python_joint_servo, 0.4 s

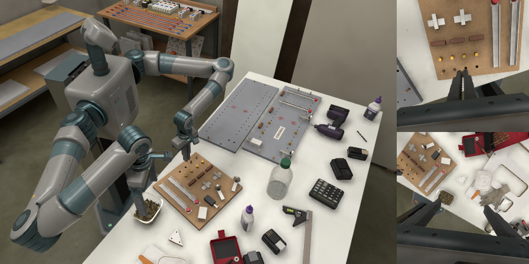R joints 103 71 -71 123 -68 114 -133, 425 -399 1164, 0 0 -100, 18 -98 0, 122. L joints 89 15 -104 125 81 -79 85, 405 -3 885, 0 0 -100, -44 -90 0, 6. Torso joints 714. Base. Camera 750 -828 1971, -23 67 -71, 95 30 -2
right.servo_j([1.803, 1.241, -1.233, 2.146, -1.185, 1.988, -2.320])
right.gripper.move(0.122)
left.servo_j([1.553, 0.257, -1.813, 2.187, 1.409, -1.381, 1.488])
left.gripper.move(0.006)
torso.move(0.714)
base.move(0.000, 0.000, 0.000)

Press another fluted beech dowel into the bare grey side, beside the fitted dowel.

right.servo_j([1.802, 1.241, -1.233, 2.147, -1.186, 1.987, -2.319])
left.servo_j([1.687, 0.415, -1.732, 2.214, 1.583, -1.415, 1.392])
left.gripper.move(0.000)
